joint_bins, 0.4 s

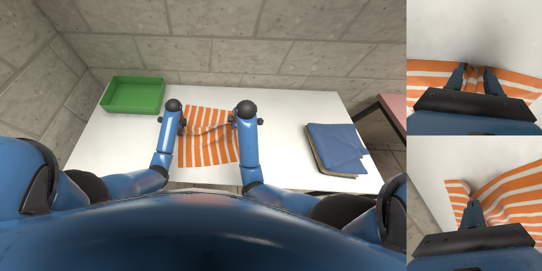R joints -15 10 120 -5 -110 -79, 513 -122 135, 34 0 -94, -94 -1 -34, 3. L joints -5 13 96 0 -109 -84, 509 178 21, 0 0 -100, 100 1 0, 45. Torso joints 657. Base. Head 5 62. Camera 94 6 764, 47 4 -88, 9 -100 0

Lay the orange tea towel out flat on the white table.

128 128 128 128 128 128 11 128 127 123 128 134 128 123 128 128 128 128 128 128
